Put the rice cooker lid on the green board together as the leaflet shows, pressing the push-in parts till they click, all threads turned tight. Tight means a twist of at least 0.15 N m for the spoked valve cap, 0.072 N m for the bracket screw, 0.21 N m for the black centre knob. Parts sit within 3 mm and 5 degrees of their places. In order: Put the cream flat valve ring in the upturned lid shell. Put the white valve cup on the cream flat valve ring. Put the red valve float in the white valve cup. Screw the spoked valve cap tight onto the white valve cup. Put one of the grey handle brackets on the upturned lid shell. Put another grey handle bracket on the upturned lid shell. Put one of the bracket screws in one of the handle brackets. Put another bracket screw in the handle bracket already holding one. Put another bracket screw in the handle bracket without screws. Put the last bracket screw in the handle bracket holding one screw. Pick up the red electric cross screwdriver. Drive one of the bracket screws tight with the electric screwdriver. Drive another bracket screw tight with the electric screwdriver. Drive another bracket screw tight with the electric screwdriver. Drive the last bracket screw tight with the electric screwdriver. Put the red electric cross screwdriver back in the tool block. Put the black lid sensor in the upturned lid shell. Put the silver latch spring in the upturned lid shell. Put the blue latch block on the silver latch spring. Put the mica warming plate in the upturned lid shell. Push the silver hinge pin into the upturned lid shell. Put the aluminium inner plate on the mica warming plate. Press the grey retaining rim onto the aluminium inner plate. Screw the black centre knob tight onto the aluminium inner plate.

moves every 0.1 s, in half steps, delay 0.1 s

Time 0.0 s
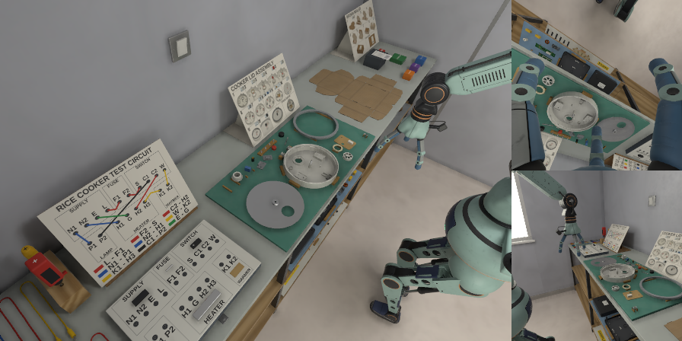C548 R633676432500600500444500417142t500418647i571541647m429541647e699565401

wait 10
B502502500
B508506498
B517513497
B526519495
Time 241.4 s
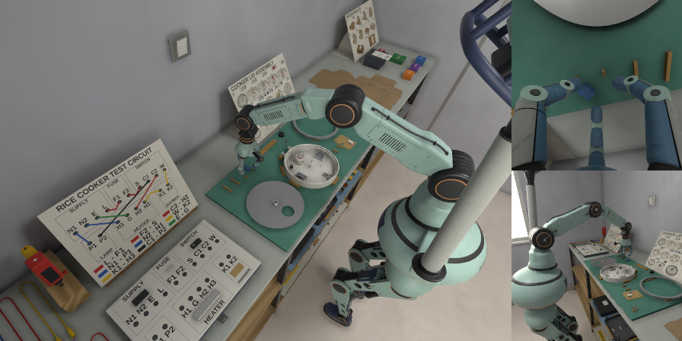C548 R496726454500600499404500472049t500468646i528516647m472516647e569625426

R500504509500412500500
R501502511500414500500
R503502510500420500500
R502502508500430500500
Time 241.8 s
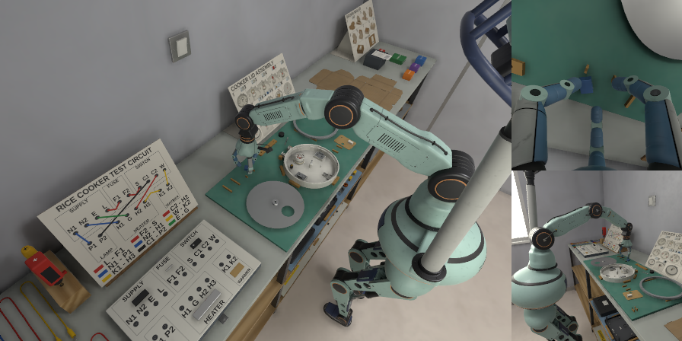C548 R497726456501600499441500419049t500468646i528516647m472516647e569626426

R501502506500440500500
R500504504500454500500
R500506504500464500500
R501518502500480500500
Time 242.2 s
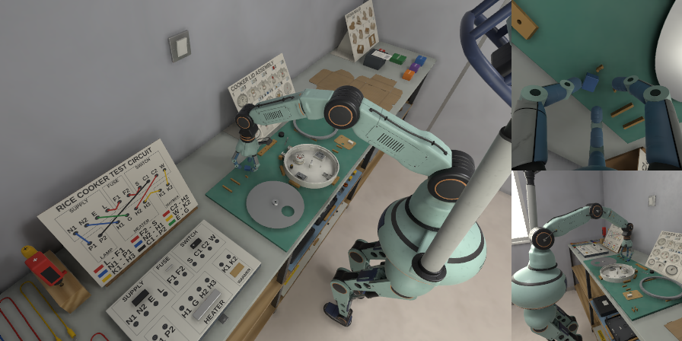C548 R497727458501600499482500402049t500468646i528516647m472516647e569627427

R501528497500492500500
R499526494
R497516490
R498508488
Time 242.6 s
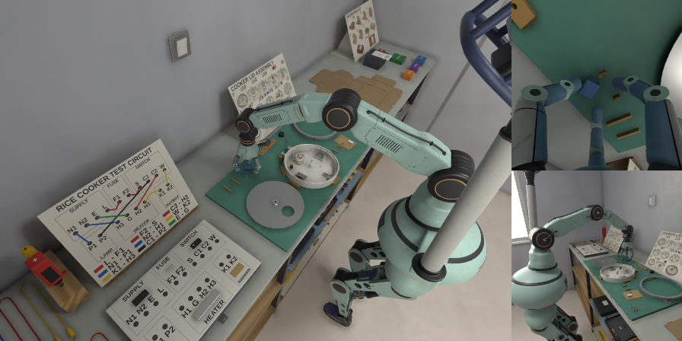C548 R497732457501600499486500401049t500468646i528516647m472516647e568630427

R499504485
R498500483
R496500484t500504500i497498500m503498500
R498500496t500503499i496498499m504498499
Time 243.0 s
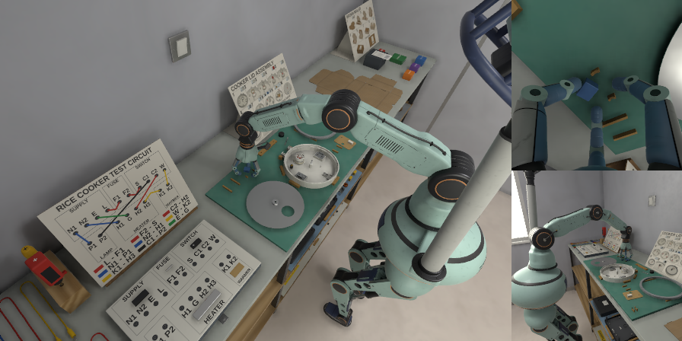C548 R496733454501600500486500401049t500468647i528516647m472516647e567629425

R500500509t500503500i497498500m503498500
R502500517t500503499i496498499m504498499
R503500519t500499500i500501500m499500500
R504500512t500503499i496498499m504498499
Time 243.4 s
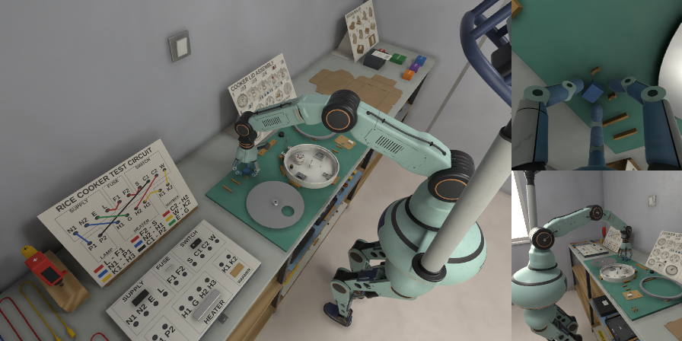C548 R497733456501600500486500401039t500472646i524514646m476514646e568630427

Rt500500501i501501501m499501501
Rt500500501i501500501
hold
Rm499500500
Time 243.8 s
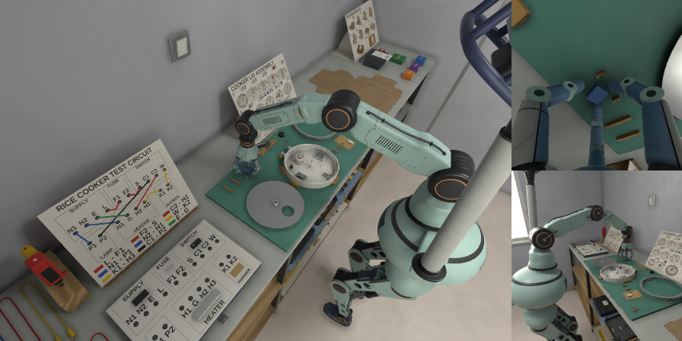C548 R497733457501600500486500401040t500472647i524514647m476514647e568630427

R499500503500504500500
R500500504500506500500
R502502508500510500500
R501502511500514500500
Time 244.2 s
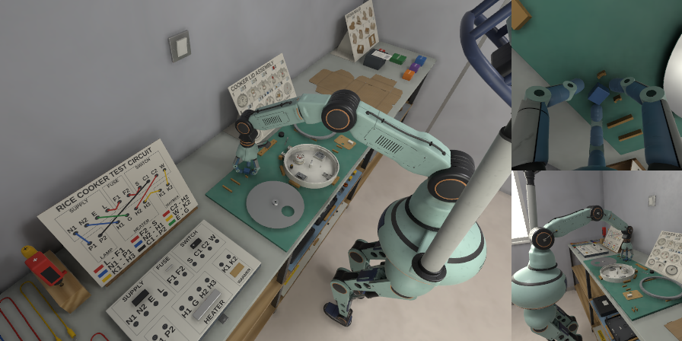C548 R497733458501600499479500402041t500472647i524514647m475514647e568631427

R501500511500512500500
R501500506500508500500
hold
R500500500500502500500
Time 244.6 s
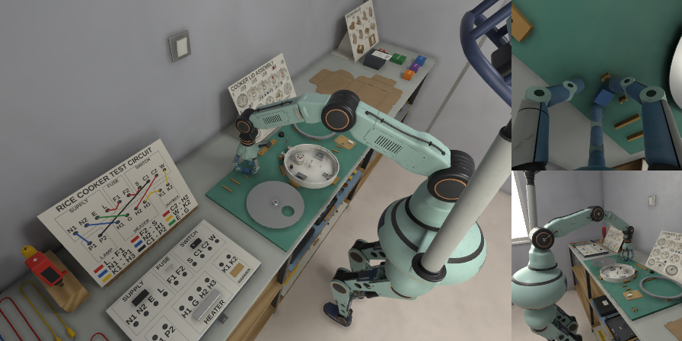C548 R497733459501600499474500403041t500472647i524514647m475514647e568631428

hold
hold
Rt500505500i495497500m509495500
hold
Rt500505500i495497500m504498500
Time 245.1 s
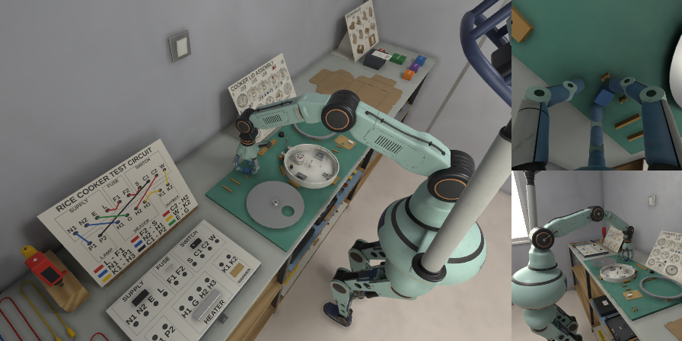C548 R497733459501600499474500403032t500475647i522512647m480511647e568631428

Rt500505500i495497500m504498500
Rt500505500i499500500m500500499
Rt500503499i495498498m506497498
Rt500502498i493497497m507497497
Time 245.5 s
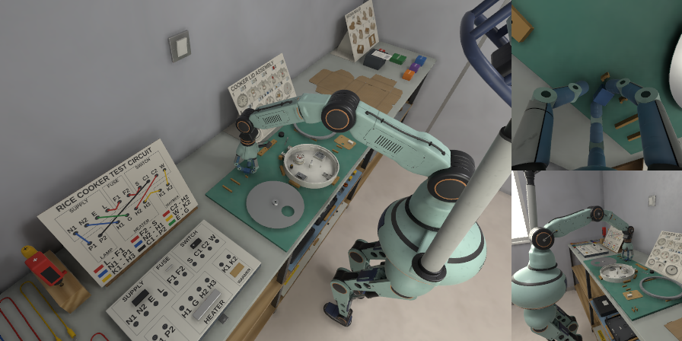C548 R497733459501600499474500403027t500481647i520511647m481510647e568631428

Rt500503498i491496496m509496497
Ri492496497
hold
hold
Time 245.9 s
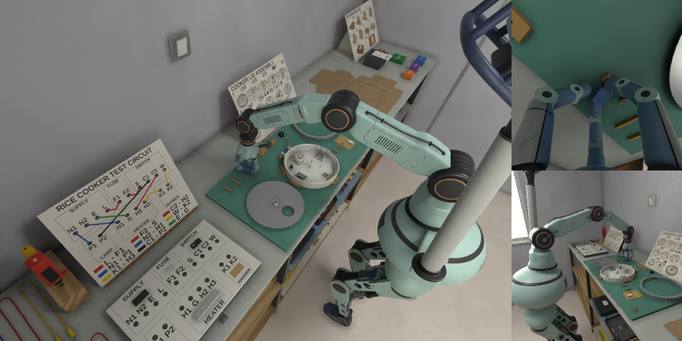C548 R497733459501600499474500403022t500483645i520508647m482507646e568631428

hold
hold
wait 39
R500490500
R500482500503500501500
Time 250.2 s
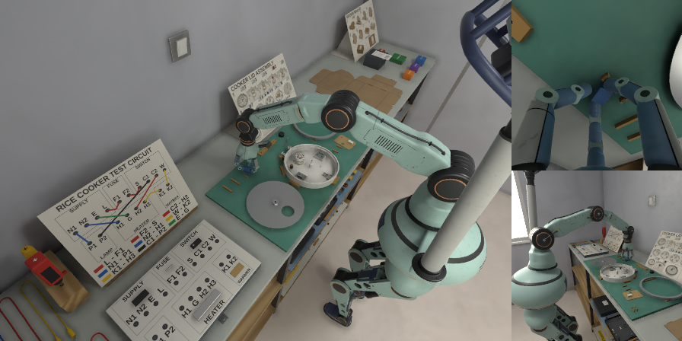C548 R497731459501600500474500403022t500483645i520508647m482507646e568631428

R502478504506498499500
R504480507512496498500
R507486514522492495500
R512492519530490493500
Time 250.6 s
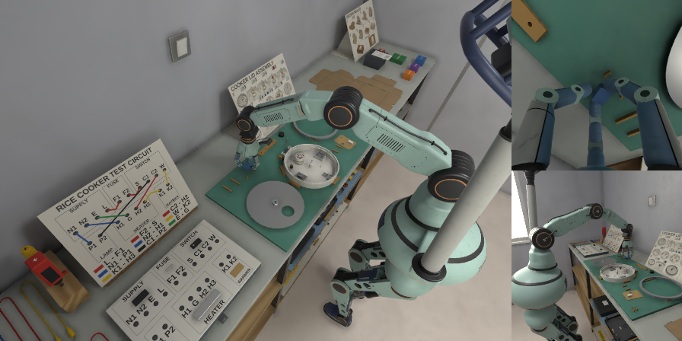C548 R498728461502600509477510403022t500484645i520508647m482507646e569626426

R514496522537490492500
R515496524541488492500
R516496523540488491500
R514496522539488489500
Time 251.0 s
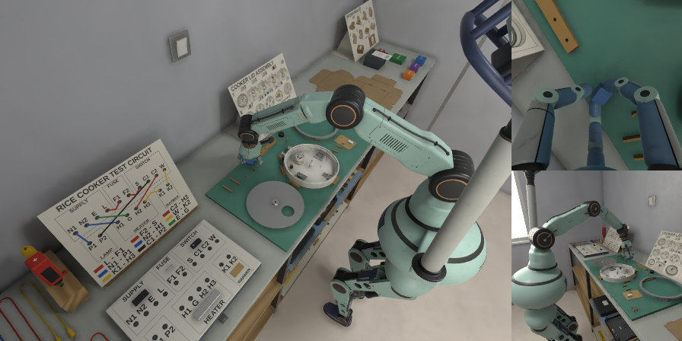C548 R501727467506593537487537408022t500484645i520508647m482507646e568622421

R512498519539490489500
R508502512540494491500
R505506502541498492500
R501510493540498495500
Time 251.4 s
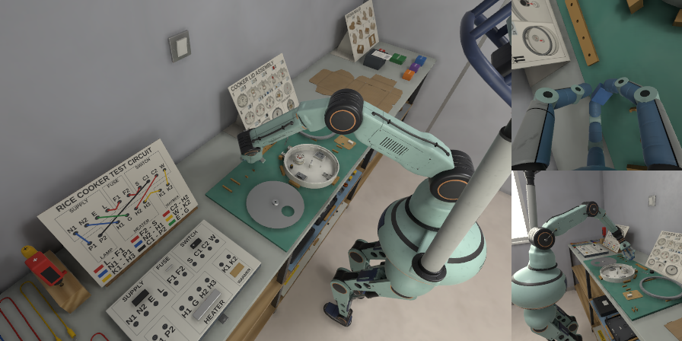C548 R504727470509578562495563422022t500484645i520508647m482507646e565625415

R499512489538498496500
R499512489538500496500
R499512489537500497500
R498510492532500497500
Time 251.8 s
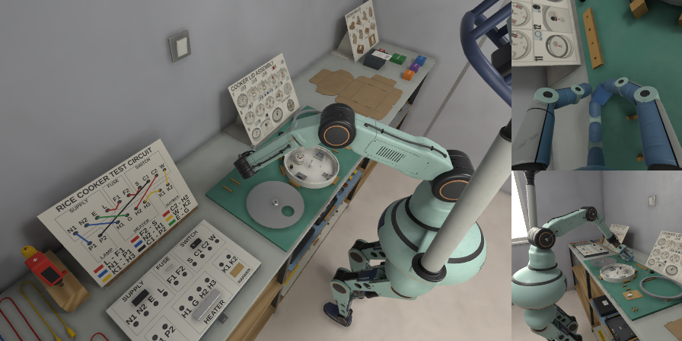C548 R503729468510555583498584445022t500484645i520508647m482507646e560634409

R499508494524500499500
R500506496515500499500
hold
hold
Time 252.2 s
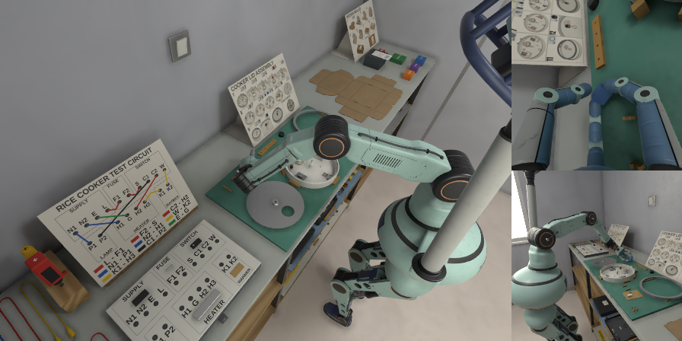C548 R503730468511547588498588453022t500484645i520508647m482507646e558639407

hold
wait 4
R500504500503498501500
R501508497505498502500
R501510497506498504500
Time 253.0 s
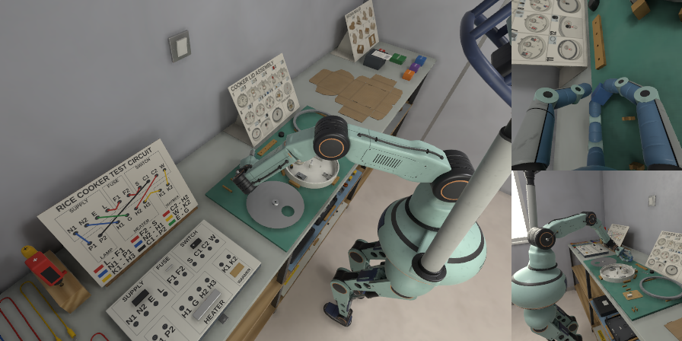C548 R503730468510545589498589455022t500484645i520508647m482507646e558640406

R501510497506498504500
hold
hold
hold
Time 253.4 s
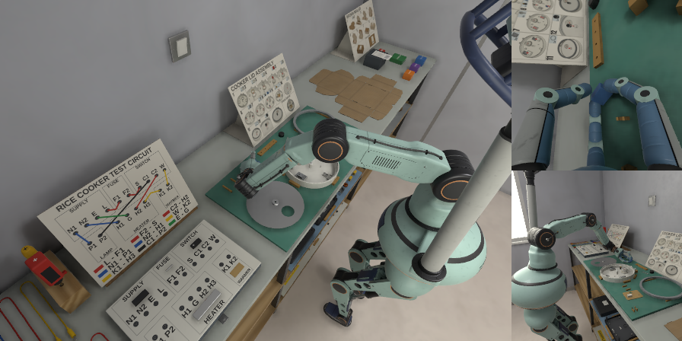C548 R503732467508543590497590457022t500484645i520508646m482507646e558642406

hold
Rt500499501i493500498m506500498
Rt500495501i498502499m501503499
Rt500490502i503505500m495506500
Rt500489501i504506500m494507500
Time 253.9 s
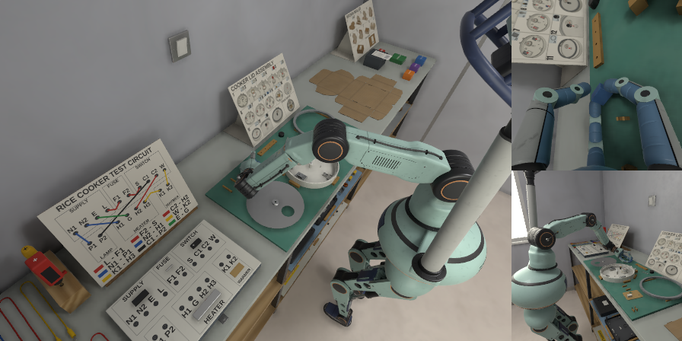C548 R503731467508543590497590457031t500477646i521511646m480510646e558641406

R500500500i505506500m494506500
Rt500497500i503503500
Rm497503501
Rm497502501
Rm497503501
R500500500
hold
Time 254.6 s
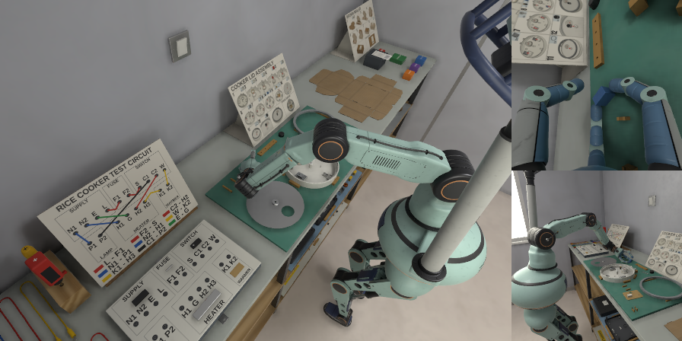C548 R503731467508543590497590457041t500472646i525514646m475514647e558641406

Rm498503501
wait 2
R500486500
R500474500
R500464500498502505500m501500500
R498462501492506511500m501499499
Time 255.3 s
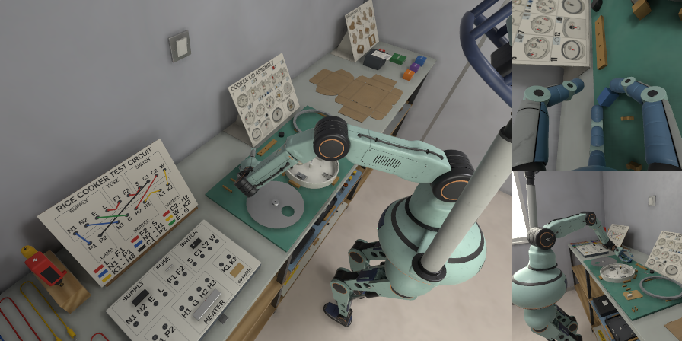C548 R503726467508543590495590457042t500472646i525514646m474516647e559637406

R499474503486512521500m501498499
R500488504480518531500
R500492504474524541500
R500490504467532546500
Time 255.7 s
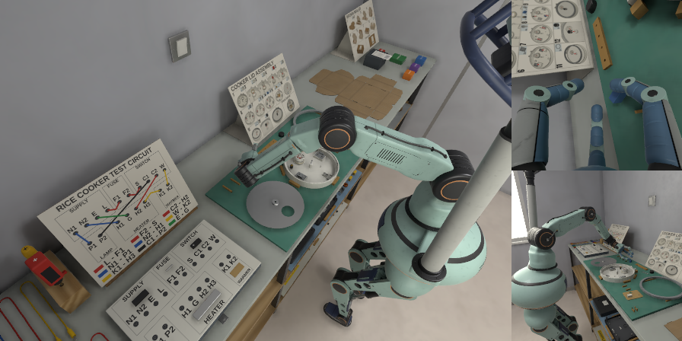C548 R503723468508558581470579447041t500472646i525514646m475514646e562628408

R503488505464538548500
R502488508461542547500
R501490506462546544500
R501490506462550540500
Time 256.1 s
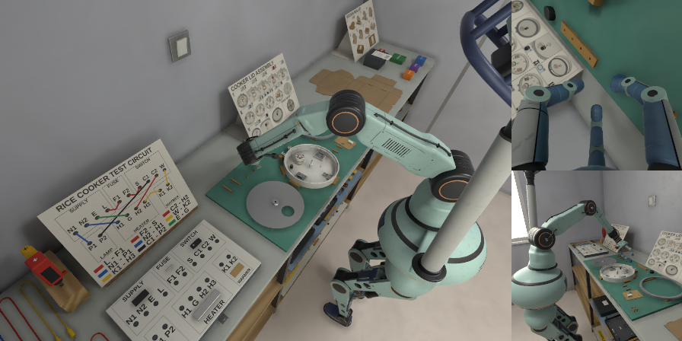C548 R503721468506578563434550444041t500472646i525515646m475514646e568618415

R500490509460552536500
R500490509460554532500
R502494508463558528500
R503496505468562525500
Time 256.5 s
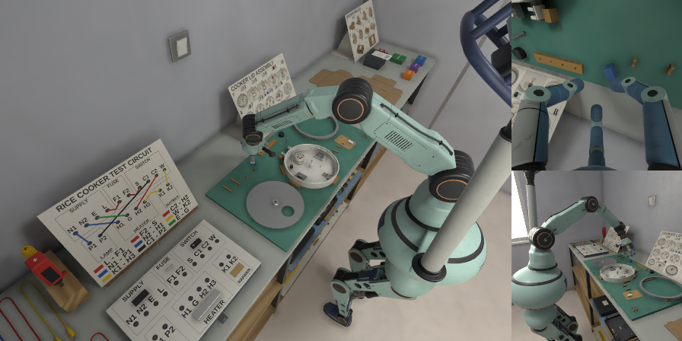C548 R504720469503595533404512474041t500472646i525515646m475514646e572616423

R502498504478572523500
R500500504486582521500
R500504504491586518500
R502504504493586517500
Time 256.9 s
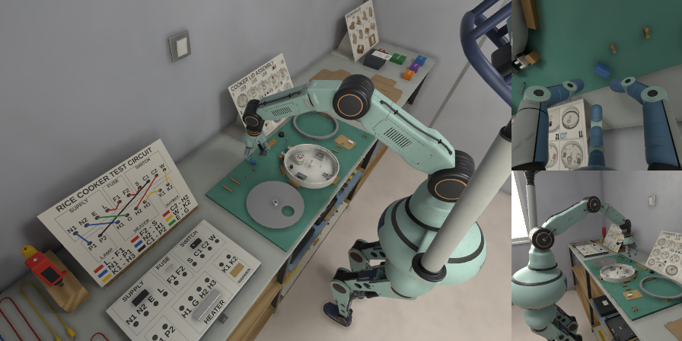C548 R504720470502598519405496532041t500472646i525515646m475514646e573618427

R502504504493590517500
R501502502495590516500
R501504502496592513500
R500504504495590512500
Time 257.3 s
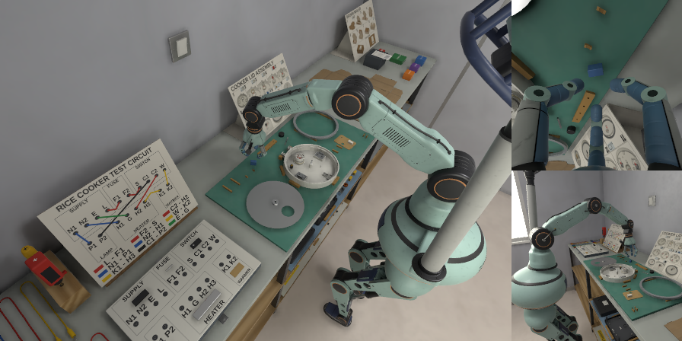C548 R504720470502599513449489585041t500472646i525515646m475514646e573619428

R500504504493592513500
R501504502495592512500
R501502502494592510500
R500502504493590508500
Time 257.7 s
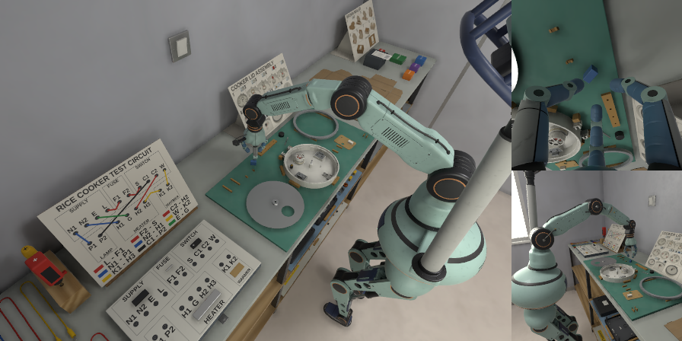C548 R504721471501600508517492598041t500472646i525515646m475514646e573621430

R500504504494586505500
R501504502496582505500
R501502502496572505500
R501502502495560503500
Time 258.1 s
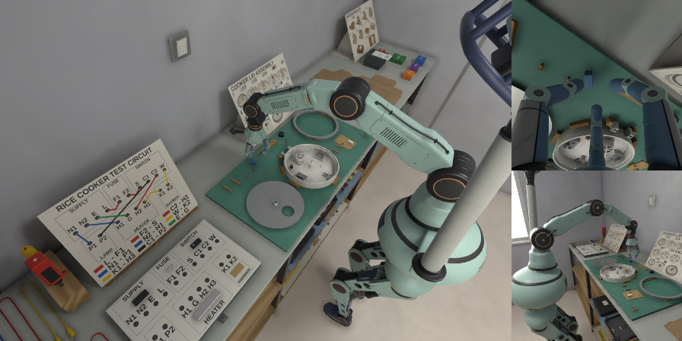C548 R504722471501600503567497574041t500472646i525515646m475514646e574622432

R501502502496548500500
R501502502497536499500
R498500501498526501500
R500500500498516501500
